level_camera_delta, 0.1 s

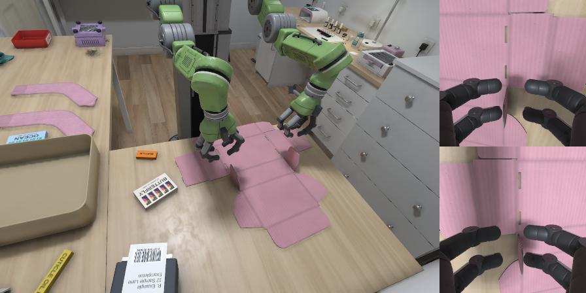R 44 483 447, 16 98 6, 90 -17 40, 24, tips 18 -20 130, 18 20 131, -18 20 131, -18 -20 131. L 282 483 554, -16 98 -8, 90 18 41, 24, tips 18 20 131, 18 -20 130, -18 -20 130, -18 20 130. Base. Camera 566, 6 71 70, 100 -8 0

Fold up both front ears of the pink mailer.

R458507550501500501501t500500500i500500501m500500500r500501501 L490507563501500500501t500500500i500500500m500500500r500500500 B500500500
